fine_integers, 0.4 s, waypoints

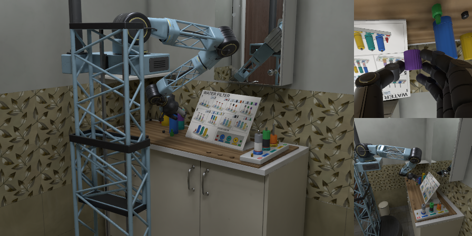R 651 143 1012, 85 -3 -52, 13 98 14, 33, tips 0 -28 176, 30 22 177, 0 28 179, -30 19 177. Base. Camera -1356 -1179 1493, 81 54 -20, 56 -83 0
65079,14304,101242,2197,21103,765,3264,0,-2777,17570,3034,2223,17696,0,2816,17902,-3034,1892,17687,0,0,0

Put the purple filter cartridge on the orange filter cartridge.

64879,4313,102784,2699,20985,427,1808,0,-2569,17568,3034,2415,17795,0,1912,17702,-3034,2086,17787,4,0,-5
